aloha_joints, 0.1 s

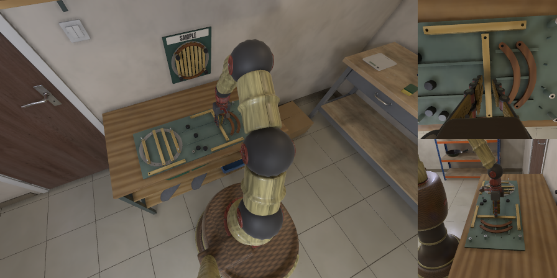R joints 17 30 30 87 0 32 -15, 597 -169 56, 0 0 -100, -3 -100 0, 23. Torso joints 243. Camera 41 161 938, 46 -21 -86, -41 -91 0
[0.293, 0.527, 0.524, 1.522, 0.007, 0.561, -0.267, 0.18, 0.243]

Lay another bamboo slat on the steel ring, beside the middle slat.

[0.293, 0.544, 0.534, 1.516, 0.008, 0.537, -0.268, 0.18, 0.243]
